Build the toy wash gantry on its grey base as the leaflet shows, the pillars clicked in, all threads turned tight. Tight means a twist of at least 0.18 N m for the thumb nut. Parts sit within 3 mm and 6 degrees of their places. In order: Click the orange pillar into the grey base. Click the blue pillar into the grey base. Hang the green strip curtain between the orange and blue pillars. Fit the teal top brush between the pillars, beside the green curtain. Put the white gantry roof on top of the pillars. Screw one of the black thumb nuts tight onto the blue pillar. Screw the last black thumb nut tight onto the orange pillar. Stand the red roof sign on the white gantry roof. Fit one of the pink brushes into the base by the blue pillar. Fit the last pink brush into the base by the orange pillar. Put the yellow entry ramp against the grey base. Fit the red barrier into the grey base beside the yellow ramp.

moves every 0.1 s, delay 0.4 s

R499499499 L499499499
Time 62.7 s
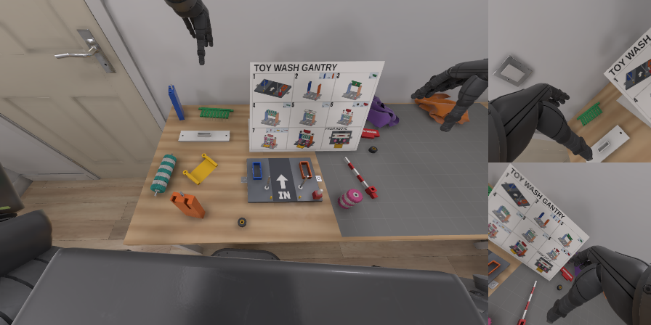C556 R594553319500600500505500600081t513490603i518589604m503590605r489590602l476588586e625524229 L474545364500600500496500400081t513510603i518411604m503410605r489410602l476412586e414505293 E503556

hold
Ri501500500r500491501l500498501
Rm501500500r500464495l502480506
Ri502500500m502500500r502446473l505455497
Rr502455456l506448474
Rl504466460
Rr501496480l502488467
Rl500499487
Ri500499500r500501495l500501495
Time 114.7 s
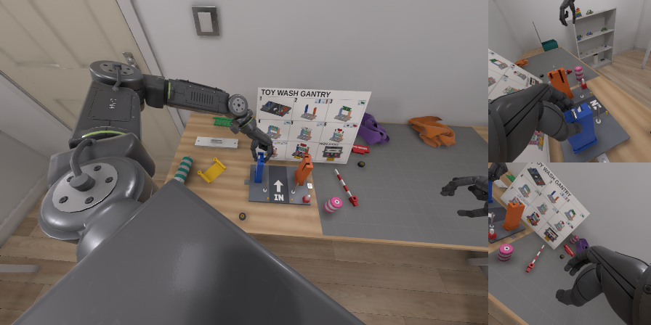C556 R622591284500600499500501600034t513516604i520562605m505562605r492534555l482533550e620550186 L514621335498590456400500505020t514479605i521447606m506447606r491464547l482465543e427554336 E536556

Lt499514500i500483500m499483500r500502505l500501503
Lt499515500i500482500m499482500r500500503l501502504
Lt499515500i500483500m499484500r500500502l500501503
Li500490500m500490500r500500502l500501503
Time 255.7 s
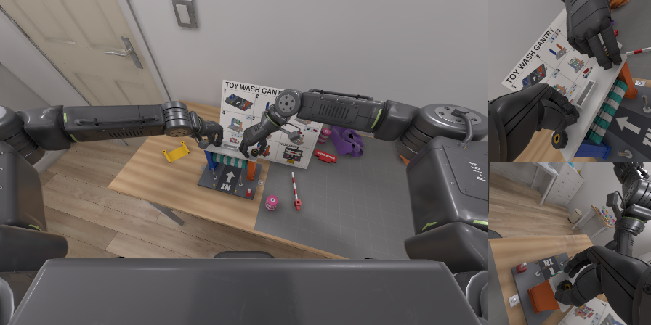C556 R506611334500600500403500475031t515515604i519559605m505558605r491536547l482535543e590557304 L474613345500600501438501422000t512462603i520460604m505458605r492464547l482465543e395550294 E500556

R492501500
R492501501t495506499
R492501503
R492500504t493504500
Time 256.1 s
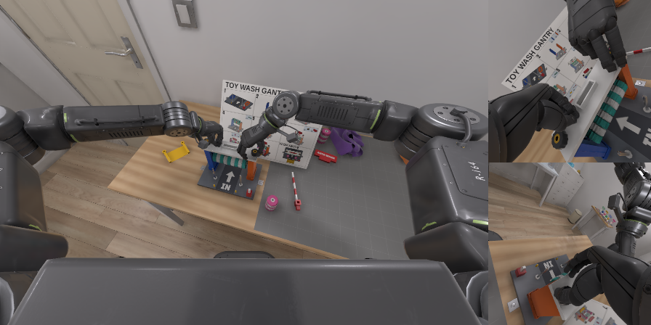C556 R505611332500600500403500476029t517517604i519559605m505558606r491536547l482535543e590556305 L474613345500600501438501422000t512462603i520460604m505458605r492464547l482465543e395550294 E500556

R493500506
R494500507t490503499
R495501508t489500499
R496501508500499500500t489497499
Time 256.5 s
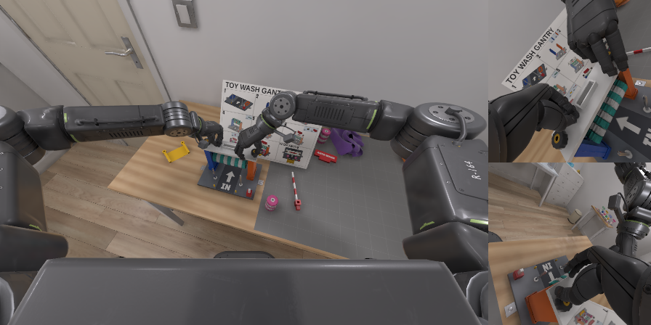C556 R502611332500600500403500476027t517519604i519559605m505558605r491536547l482535543e588557306 L474613346500600501438501421000t512462603i520459605m505458605r492464547l482465543e395550294 E500556

R497501508t493494500
R498501509t496492501
R500501508t498491501
R501501508t500490501
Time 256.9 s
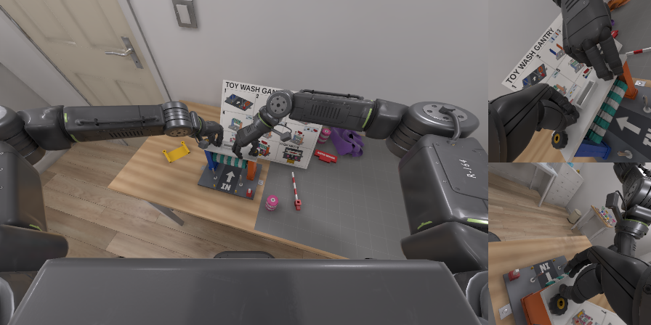C556 R500611333500600500403500476021t510525603i519559605m505558606r491536547l482535543e586557307 L474613345500600501438501422000t512462603i520459605m505458605r492464547l482465543e395550294 E500556

R502501508t501490501
R503501507t502490502
R504501506t504491501
R505501506e502497499
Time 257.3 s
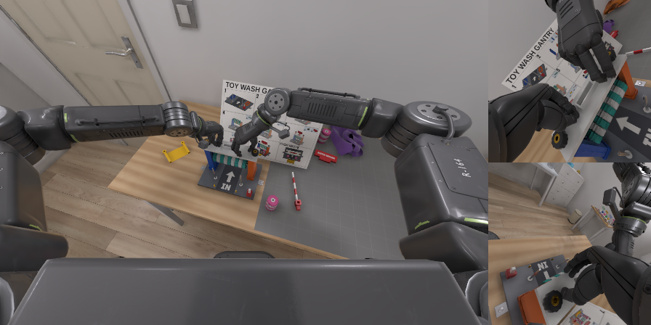C556 R500611335500600500403500475023t507523603i519559605m505558606r491536547l482535543e585557307 L474613345500600501438501422000t512462603i520459605m505458605r492464547l482465543e395550294 E500556

R506502505t505494501
R507502504t505495501
R507501502t505497501
R507500501t505500500
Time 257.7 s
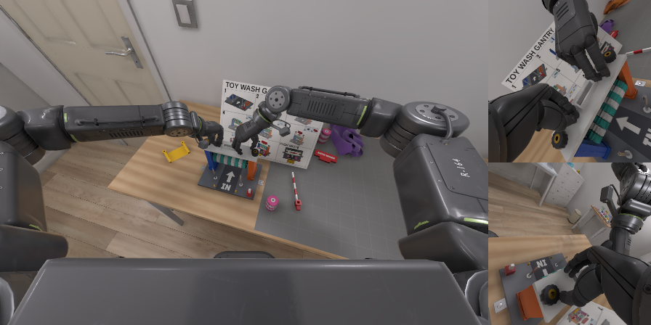C556 R501611338500600500403500475030t508516604i519559605m505558605r491536547l482535543e584557307 L474613345500600501438501422000t512462603i520459605m505458605r492464547l482465543e395550294 E500556

R507500500t505501500
R506501499t504502500
R506501498t503503500
R505501497t503504500
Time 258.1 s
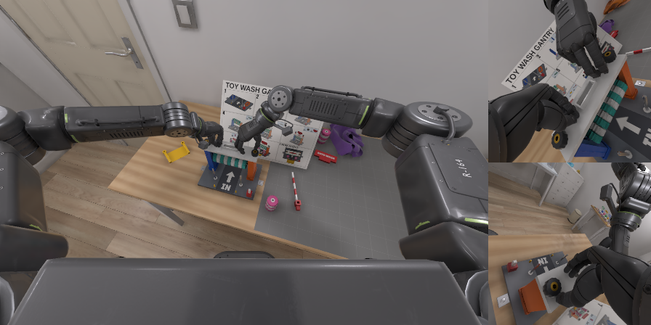C556 R503611338500600500403500475034t510512605i519559605m505558606r491536547l482535543e585557307 L474613345500600501438501422000t512462603i520459605m505458605r492464547l482465543e395550294 E500556

R505501496t503504500
R504500496t502505500
R503500495t502505500
R501500495t502505500
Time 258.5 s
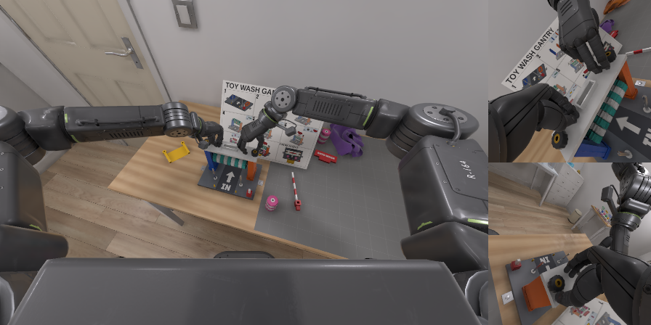C556 R505611338500600500403500475033t512513605i519559605m505558606r491536547l482535543e587557306 L474613345500600501438501422000t512462603i520460604m505458605r492464547l482465543e395550294 E500556

R500501495t502505499
hold
Rt502506499
hold
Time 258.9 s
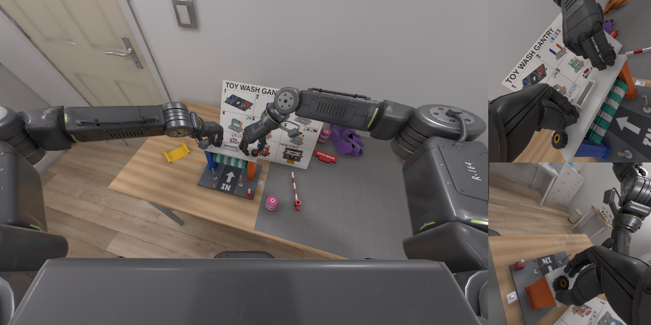C556 R507611336500600500403500475031t512515605i519559605m505558605r491536547l482535543e589557305 L474613345500600501438501422000t512462603i520460604m505458605r492464547l482465543e395550294 E500556

Rt502507499
hold
Rt501508499
R498501498
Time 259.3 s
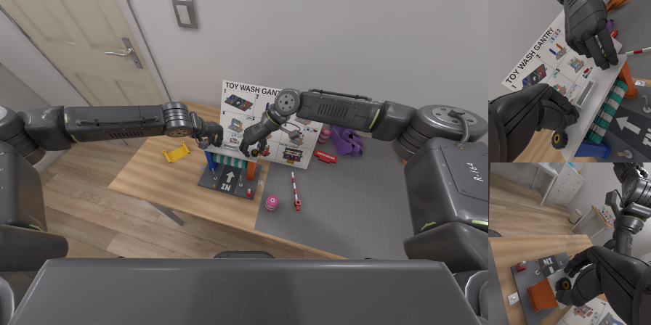C556 R507612335500600500403500475031t512515605i519559605m505558606r491536547l482535543e590557305 L474613345500600501438501422000t512462603i520460604m505458605r492464547l482465543e395550294 E500556

R497501495
R496501494t502508499
R495501494t502509499
R494501495t501510499
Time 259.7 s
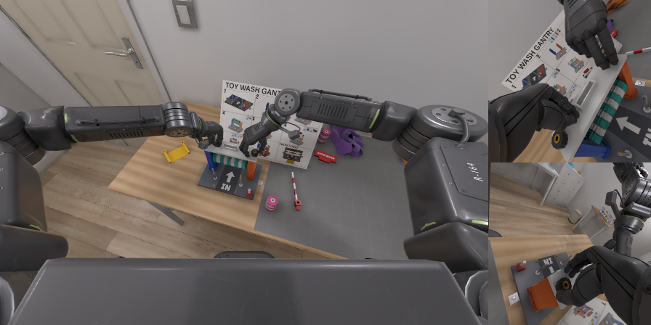C556 R507612335500600500403500475031t512515604i519559605m505558605r491536547l482535543e590557305 L474613345500600501438501422000t512462603i520460604m505458605r492464547l482465543e395550294 E500556

R493500496
R493500498t499510498
R492500499
R492500501t497507498
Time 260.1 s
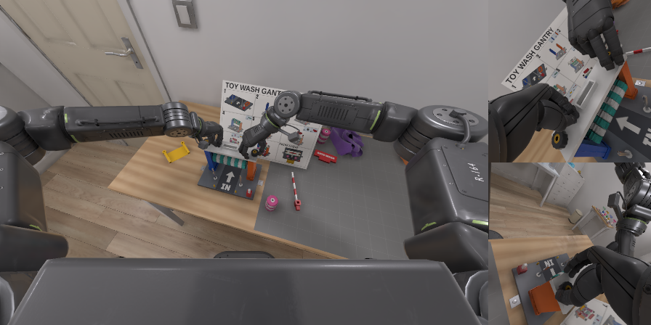C556 R506612333500600500403500475030t514515605i519559605m505558605r491536547l482535543e590557305 L474613345500600501438501421000t512462603i520460604m505458605r492464547l482465543e395550294 E500556

R492500502t496505499
R492500503t495503499
R492501504t494501500
R493501505t494499500
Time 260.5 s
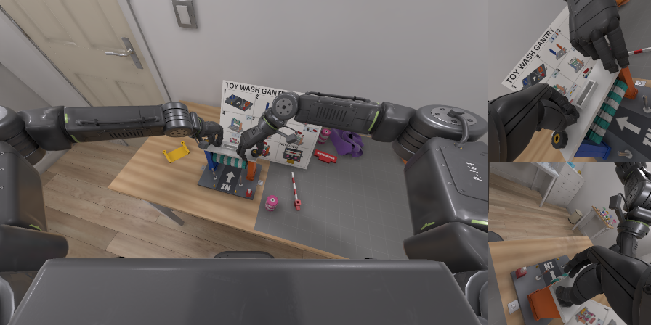C556 R504612331500600500403500475025t515521604i519559605m505558605r491536547l482535543e589557305 L474613345500600501438501421000t512462603i520460604m505458605r492464547l482465543e395550294 E500556

R494501506t493497500
R495501507t494496500
R496501508t494494501
R497501508t494493501e495497503
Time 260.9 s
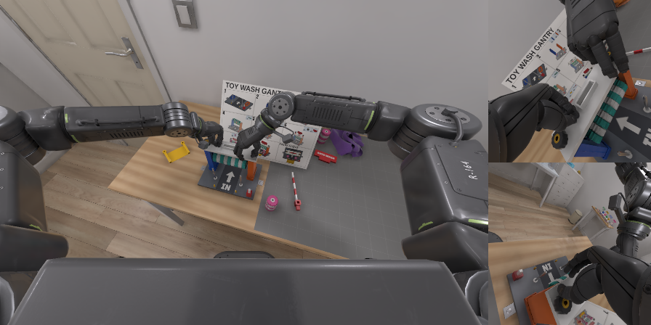C556 R502612332500600499403500475022t515524603i519559605m505558606r491536547l482535543e588557306 L474613346500600501438501421000t512462603i520459605m505458605r492464547l482465543e395550294 E500556

R498501509t495492501
R499501509t495491501
R501501509t497490501
R502501509t498489501
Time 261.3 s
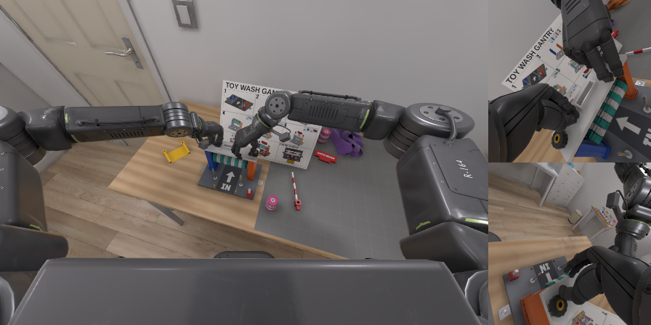C556 R500612333500600499403500475022t512524603i519559605m505558606r491536547l482535543e586558307 L474613346500600501438501422000t512462603i520459605m505458605r492464547l482465543e395550294 E500556

R504501509t499488501
R505501508t500488501
R506501507t501488501
R507501506t503489501
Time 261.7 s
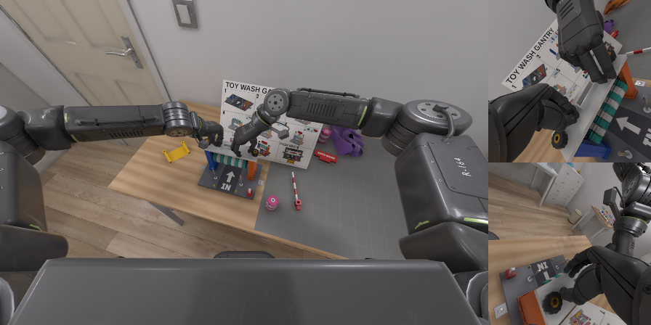C556 R500611335500600499403500475024t509522604i519559605m505558606r491536547l482535543e585557308 L474613345500600501438501422000t512462603i520459605m505458605r492464547l482465543e395550294 E500556

R507501505t504490501
R507501503t505493500
R507501502500501500500t506496500
R506501501t505501500
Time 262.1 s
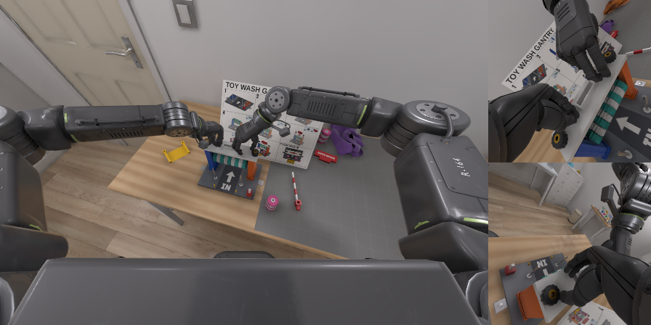C556 R501611337500600500403500475030t507516604i519559605m505558605r491536547l482535543e584557308 L474613345500600501438501422000t512462603i520459605m505458605r492464547l482465543e395550294 E500556

R506501500t504503500
R506500499t503505500
R506500498t502506500
R505500497t502506500
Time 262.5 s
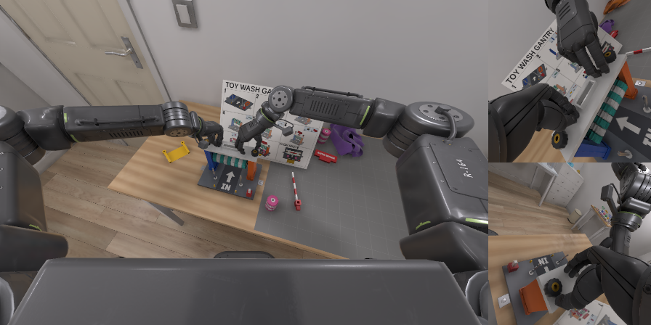C556 R503611338500600500403500475037t511509604i519559605m505558606r491536547l482535543e585557307 L474613345500600501438501422000t512462603i520460604m505458605r492464547l482465543e395550294 E500556

R504501496t502506500
R503501495t503506500
R502501494
R501501493t503507500
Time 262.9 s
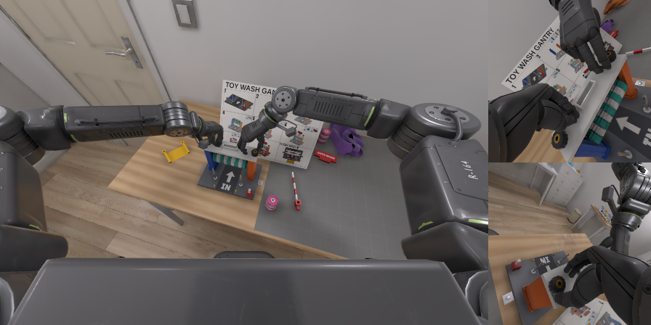C556 R505611337500600500403500476033t511513604i519559605m505558605r491536547l482535543e588557306 L474613345500600501438501422000t512462603i520460604m505458605r492464547l482465543e395550294 E500556

R499500493t503507499
R498500494
R497500494t504508499
R495501494t504509499
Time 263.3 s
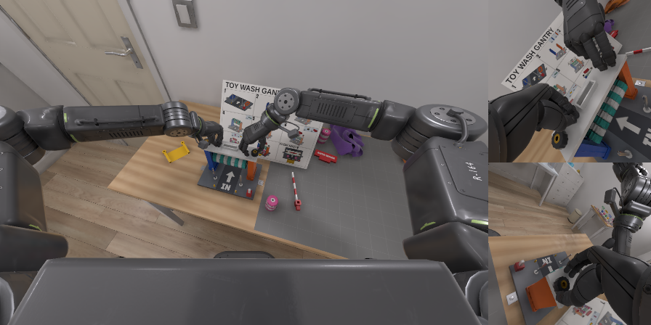C556 R506611336500600500403500476032t511514605i519559605m505558606r491536547l482535543e589557305 L474613345500600501438501422000t512462603i520460604m505458605r492464547l482465543e395550294 E500556

R494500495500500500500t504510499
R493500497t501510499
R493500498
R493501499t498507498
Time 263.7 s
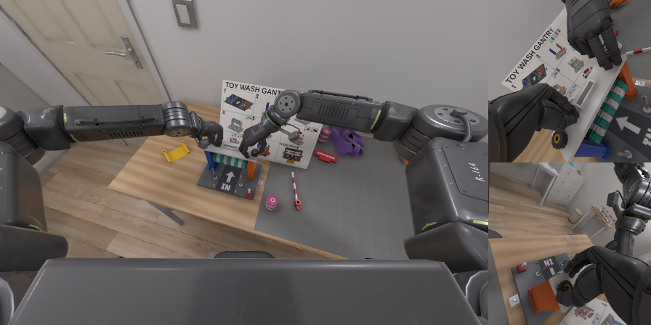C556 R506611333500600500403500476031t514514605i519559605m505558606r491536547l482535543e590557304 L474613345500600501438501422000t512462603i520460604m505458605r492464547l482465543e395550294 E500556

R492501500t496506498
R493501501t496502499
R493500502t495500500
R493500504t495498500
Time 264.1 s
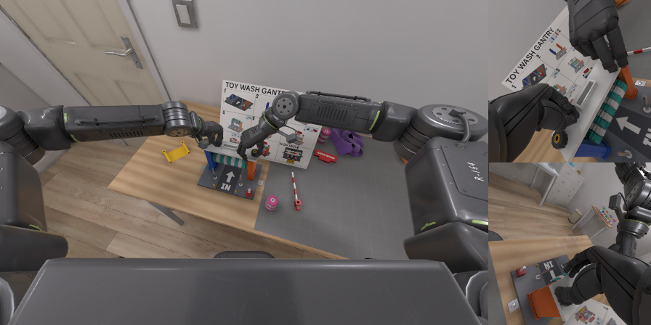C556 R504611332500600500403500476025t517521604i519559605m505558606r491536547l482535543e590557305 L474613345500600501438501422000t512462603i520460604m505458605r492464547l482465543e395550294 E500556

R493500505t494499500
R493501506t492499500e493497504
R494501508t490500500
R495501509t489501499
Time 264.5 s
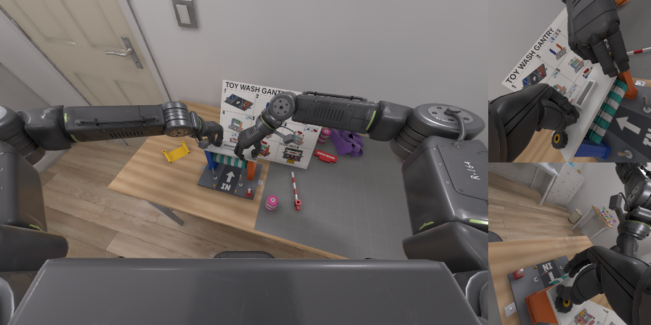C556 R502611331500600500403500476024t516521604i519559605m505558606r491536547l482535543e588557306 L474613346500600501438501422000t512462603i520460604m505458605r492464547l482465543e395550294 E500556

R496501510t487502499
R498501510t487498499
R500501509t492495500
R501501508
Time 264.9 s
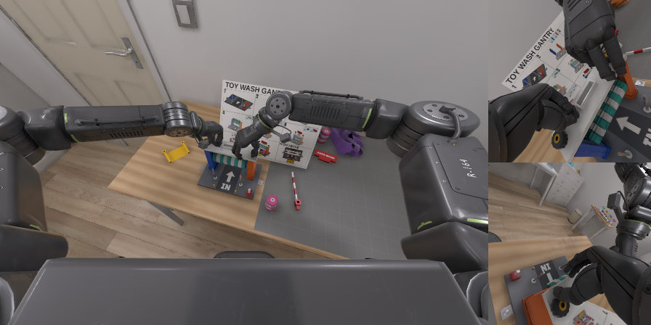C556 R500611332500600500403500476026t518520604i519559605m505558605r491536547l482535543e586556307 L474613346500600501438501421000t512462603i520459605m505458605r492464547l482465543e395550294 E500556

R502501507t500494501
R501501505t502496501
Rt504496501
Rt505495501
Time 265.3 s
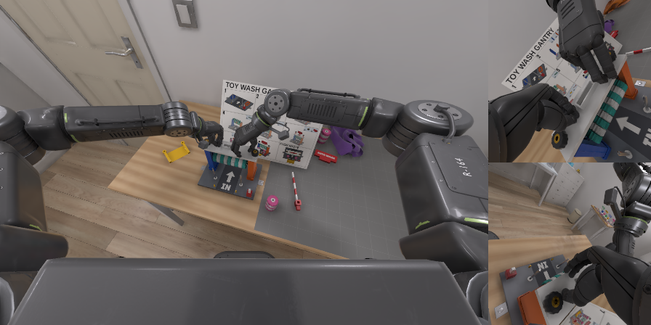C556 R500611335500600500403500476026t504520603i519559605m505558605r491536547l482535543e584557307 L474613345500600501438501422000t512462603i520459605m505458605r492464547l482465543e395550294 E500556

Rt506495501
Rt507495501
R501501501t507495501
R503501502t508495501
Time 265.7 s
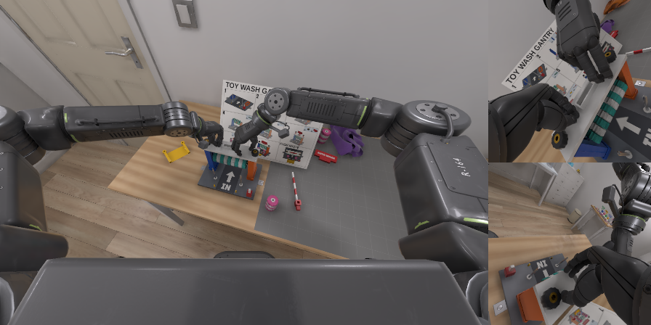C556 R500611336500600500403500475027t506519603i519559605m505558605r491536547l482535543e584557308 L474613345500600501438501422000t512462603i520459605m505458605r492464547l482465543e395550294 E500556

R506502504t509495501
R508502505t509494501
R510502505t509493502
R511502504t509490502
R512502503t508487502
R511502500t508484502
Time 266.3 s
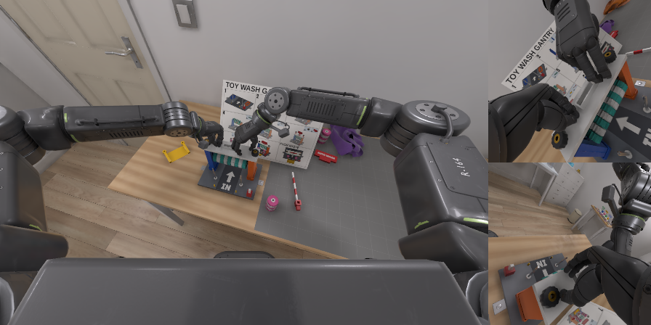C556 R500611337500600500403500475026t508520603i519559605m505558605r491536547l482535543e584557307 L474613345500600501438501422000t512462603i520459605m505458605r492464547l482465543e395550294 E500556

R511502498t508483502
R512502496t508480502
R512502494t509478502
R511502492t511475502
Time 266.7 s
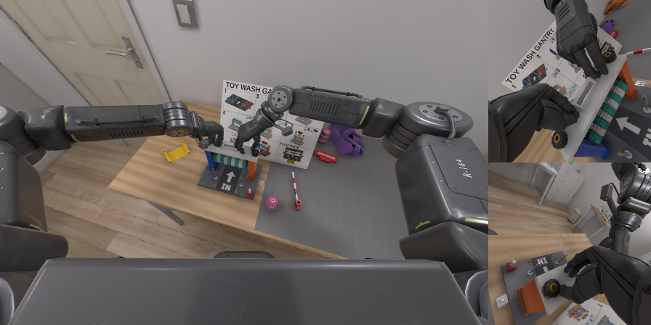C556 R503611338500600500403500475020t512526603i519559605m505558606r491536547l482535543e586557307 L475613345501600501438501422000t512462603i520459605m505458605r492464547l482465543e395550294 E500556

R510503491t513473502
R507505490t515477501
R502502492t503499500i500501500m500502500r500500501l500500501 L499516499
R498501493t494513501r500499504l500499503
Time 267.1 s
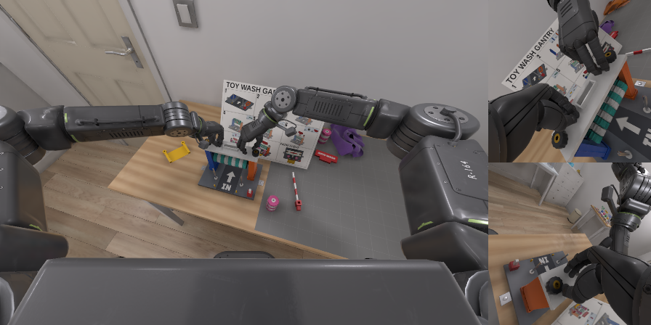C556 R505611337500600501403500475019t507526602i519559605m505558606r491536547l482535543e589557305 L475613345501600501438501422000t512462603i520459605m505458605r492464547l482465543e396550293 E500556

R496501494t492516500m500501500r500499503
R495501495t494513500r500498505l501498505
R494500496r500500503l500500503
R493500497t499506499r500500503
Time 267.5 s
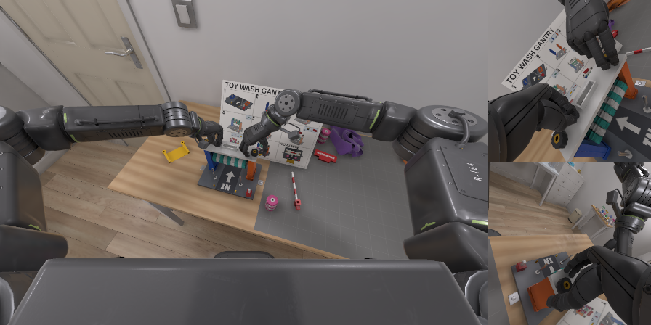C556 R507612334500600500403500475043t520503604i519559605m505559606r491536547l481535543e590557304 L474613345500600501438501421000t512462603i520460604m505458605r492464547l482465543e395550294 E500556

R491500499t498507499r500500502l500500501
R490500501t498509499l501499502e493498504
R490500503t498511499e492496505
R490500504t497514498r500500501
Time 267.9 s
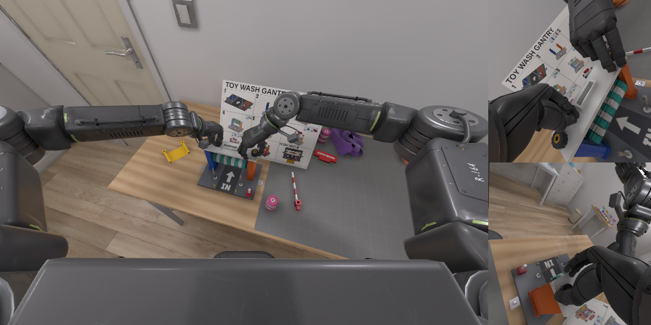C556 R506612332500600500403500476033t514514605i519560605m505560606r491534552l482533548e590557304 L474613345500600501438501421000t512462603i520460604m505458605r492464547l482465543e395550294 E500556

R490501506t496518498
R490500508t494521497
R491500509t492524496
R492500510t490527496
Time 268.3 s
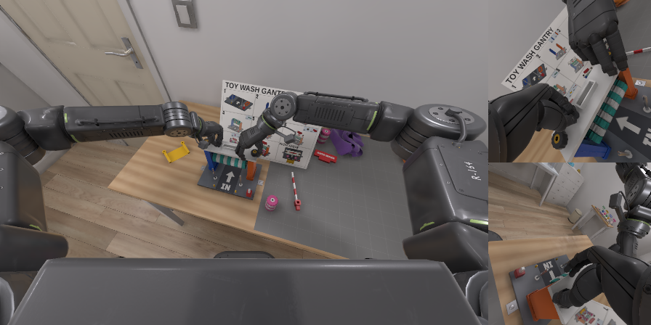C556 R503612332500600500403500476038t515509605i519560605m505560606r492534554l482533549e588557305 L474613345500600501438501421000t512462603i520460604m505458605r492464547l482465543e395550294 E500556

R493500512t489529495
R494500513t488531494
R496500513t485533493
R498500513t483534492 L498517499
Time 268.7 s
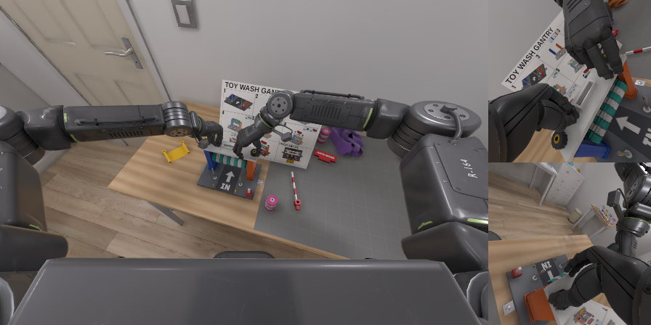C556 R501612334501600500403501476041t521506605i519560605m505560606r492534555l482533550e585556307 L473613346499600501438501421000t511462603i520460604m505458605r492464547l482465543e394550294 E500556

R499500512t481535492
R500500512t480534491
R500500511t479533490
R501500510t478531490
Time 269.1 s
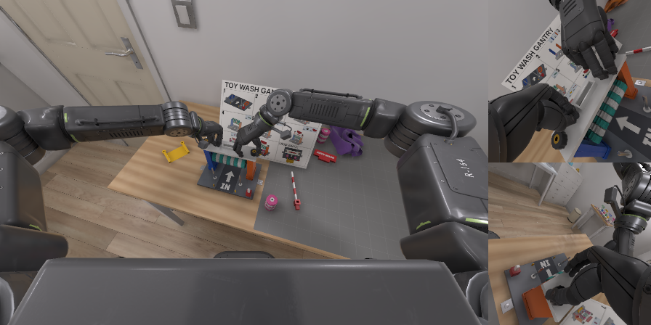C556 R502612336501600499403501477039t527508604i519560605m505560606r492534555l482533550e585557308 L473613346499600501438501421000t511462603i520460604m505458605r492464547l482465543e394550294 E500556

R501500509t478529490 L497518501
R501499507t478526490
R500499505t477524491
R502500504t477521491
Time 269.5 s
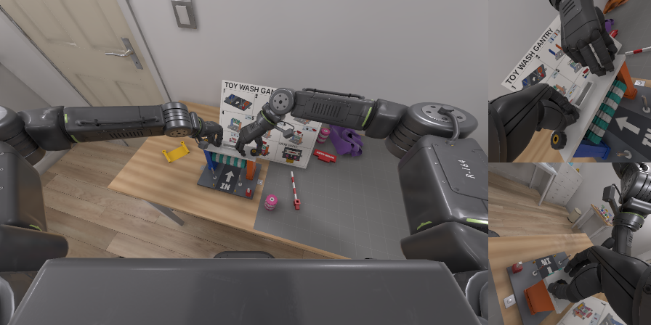C556 R504612337501600499403500476029t529518604i519560605m505560606r492534555l482533550e585557307 L473613346499600502438501421000t512461603i520460604m505458604r492464547l482465543e394550295 E500556

R505501505t478518492
R505502506t478516492
R503501507t479512493
Rt479508494
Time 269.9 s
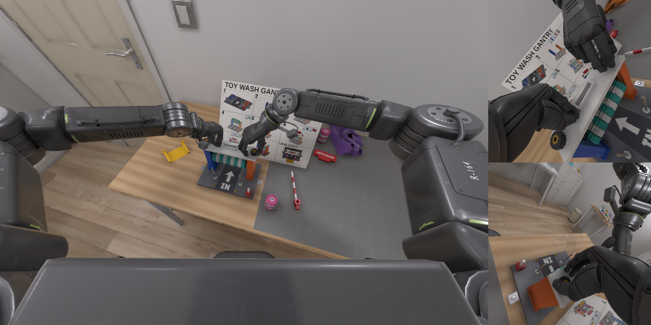C556 R506612336500600500403500476021t524526603i519560605m505560606r492534555l482533550e588558306 L474613346500600502438501421000t512461603i520461604m505458604r492464547l482465543e394550295 E500556

Rt479504496
Rt479501497
Rt479499497
Rt479498497m500498499
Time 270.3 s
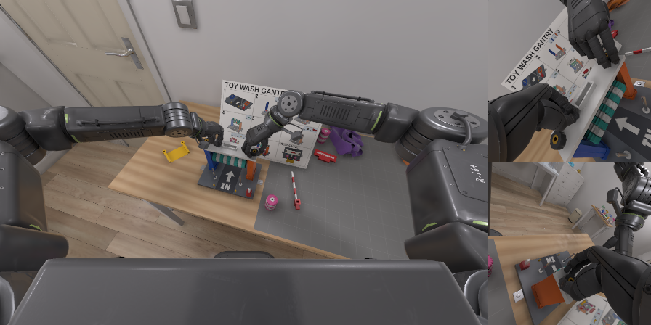C556 R509612336500600500403500476014t517533601i519560605m505561606r492534555l482533550e591558305 L474613346500600502438501422000t512461603i520461604m505458604r492464547l482465543e394550295 E500556

Rt487500497m500497499
Rt498497500
Rt510492505i501500500 L496517501
R499501503t514492505m500501500
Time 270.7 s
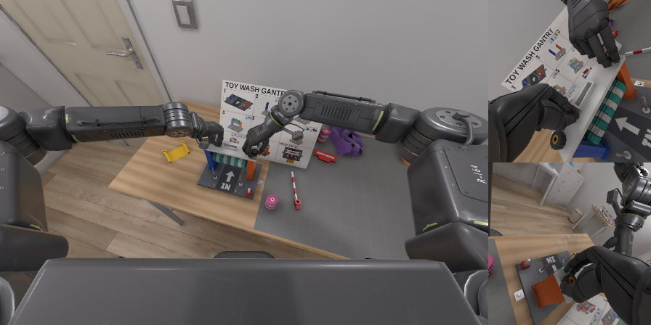C556 R509612336500600500403500476021t502527601i519560605m505562606r492534555l482533550e590558305 L474613346500600502438501422000t512461603i520461604m505458604r492464547l482465543e394550295 E500556

R499502504t515494504
R499502504
hold
hold
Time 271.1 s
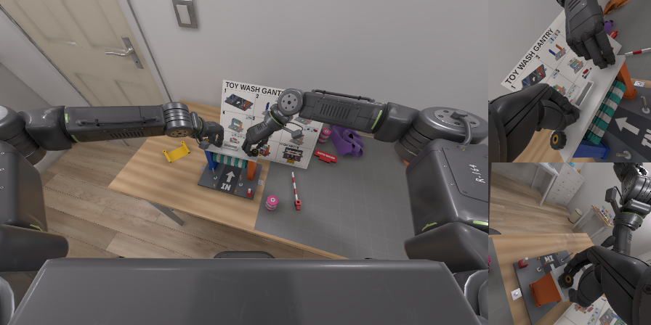C556 R509612336500600500403500476023t500524602i520560605m505559605r492534555l482533550e591558304 L474613345500600501438501422000t512461603i520461604m505458604r492464547l482465543e395550294 E500556

hold
R498501502t500499500
R498501501
hold
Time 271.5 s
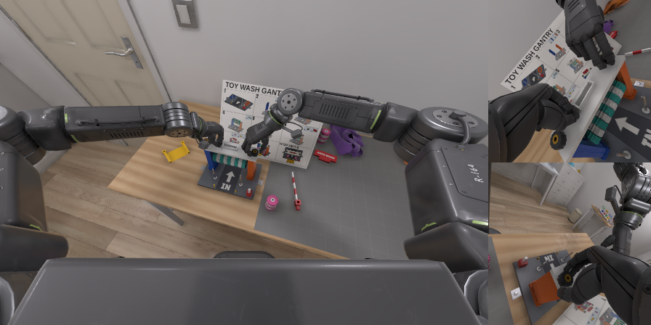C556 R509612337500600500403500475028t512520604i520560605m505560605r492534555l482533550e590558305 L474613345500600501438501422000t512461603i520461604m505458604r492464547l482465543e395550294 E500556

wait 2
R499501502t500503500i500497500m500497500r500500501
Rt500505500i500495500m500495500
Ri500495500
Rt500505500i500494500m500495500
Rt501505499i499497499m500498499
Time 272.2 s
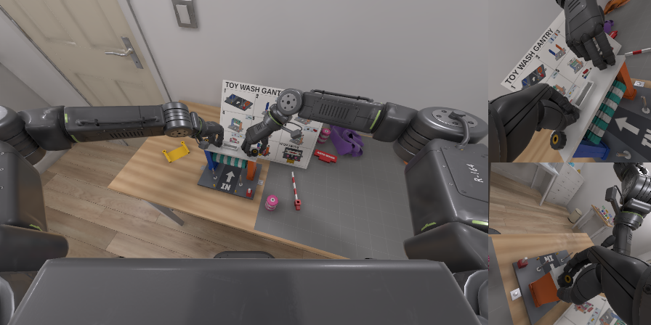C556 R509612337500600500403500476028t512519604i520559605m505560605r492534555l482533550e590558305 L474613345500600501438501422000t512461603i520461604m505458604r492464547l482465543e395550294 E500556

Rt502517494i498491497m500492496r500500498l500500499
Rt503528488i497486495m499487494l500500498
Rt504531486i498484494m499486493r500500497l501500498
Ri498483494m499485494l501500498
R499501502499506500500r500500498l501501498
R498500501499513500500r500500498e506494497
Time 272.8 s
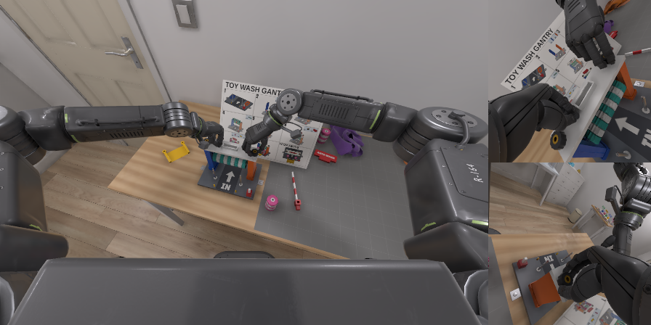C556 R508612337500600500403500475019t512524604i520556605m505555605r492534555l482533549e590558305 L474613345500600501438501422000t512461603i520461604m505458604r492464547l482465543e395550294 E500556

R499500501499519500500r500500498l500500498
R499500501500521501500
R499500502500521501500r500500498l500500498
R498500502500521500500
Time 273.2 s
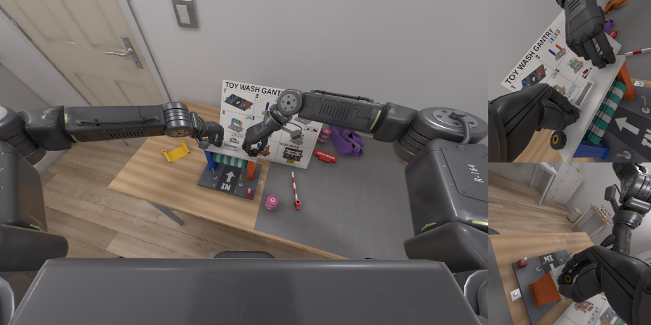C556 R508612337500600500402500479017t512525604i521555605m504555605r492534552l483533547e590558304 L474613345500600501438501422000t512461603i520461604m505458604r492464547l482465543e395550294 E500556

R498500502500521500500e506488497
R499500502499522500500r500501498l500501499
R499500502499522500500
R499501502499522500500
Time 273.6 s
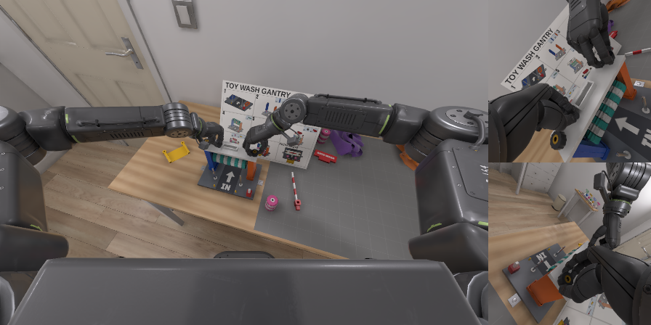C556 R508613337499600500400500503017t512525604i521554605m504554605r492534550l482533545e594556303 L474613345500600501438501422000t512461603i520461604m505458604r492464547l482465543e395550294 E500556

R499501502500521500500
R499501502500521500500e500494500
R499501502500521500500i496484494r500501499l500501499
R499501502499522500500
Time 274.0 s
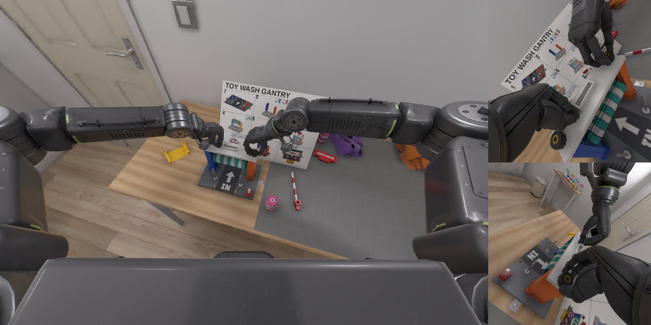C556 R508613337500600499405500532017t512525604i521554605m504554605r492535548l482534544e596552302 L474614345500600501438501422000t512461603i520461604m505458604r492464547l482465543e395550294 E500556

R499501502499522500500
R499501502499522500500
R499501503500522499500
R499500503500522500500
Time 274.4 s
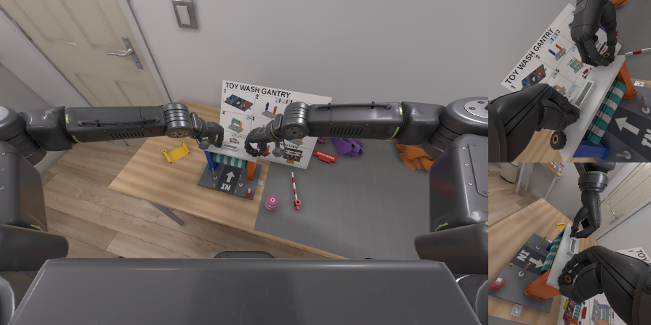C556 R508613337500600500414500551017t511525604i521554605m504554605r492535548l482535543e596551301 L474613345500600501438501422000t512461603i520461604m505458604r492464547l482465543e395550294 E500556

R499500503500522500500
R499500503500522500500
R499501503500522500500e491502506
R500501503500522500500t508530486
